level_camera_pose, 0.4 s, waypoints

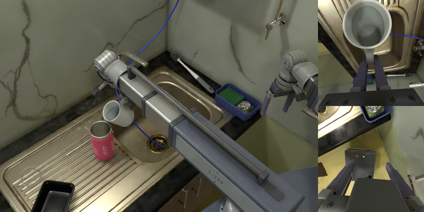R 443 900 811, 0 100 0, 97 0 23, 80. L -88 887 837, 27 94 19, -57 0 82, 14. Camera 1921, 1 74 68, 100 -2 0
R611725453500600500597500523080 L478722459527594519443500582014

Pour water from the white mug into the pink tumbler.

L477720458533592522443500582000
